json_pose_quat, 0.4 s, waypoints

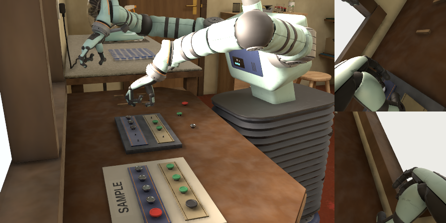R 679 -136 164, 0 0 -100, 91 42 0, 34, tips 12 8 93, 13 71 94, 6 36 62. L 576 36 55, 0 0 -100, -86 50 0, 17, tips 14 -18 90, 14 -61 92, 6 -36 62. Base. Camera 926 990 406, -40 -85 -34, -91 42 0
{"right": {"position": [0.679, -0.136, 0.164], "rotation": [0.002, 0.541, 0.841, 0.001], "gripper": 0.034, "thumb": [0.012, 0.008, 0.093], "index": [0.013, 0.071, 0.094], "middle": [0.006, 0.036, 0.062]}, "left": {"position": [0.576, 0.036, 0.055], "rotation": [0.003, -0.498, 0.867, 0.001], "gripper": 0.017, "thumb": [0.014, -0.018, 0.090], "index": [0.014, -0.061, 0.092], "middle": [0.006, -0.036, 0.062]}, "base": [0.000, 0.000, 0.000]}

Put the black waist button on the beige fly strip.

{"right": {"rotation": [0.001, 0.541, 0.841, 0.001], "thumb": [0.012, 0.007, 0.093], "index": [0.012, 0.072, 0.094], "middle": [0.006, 0.036, 0.063]}, "left": {"position": [0.489, -0.101, 0.045], "rotation": [-0.001, -0.353, 0.936, 0.001], "gripper": 0.018}}
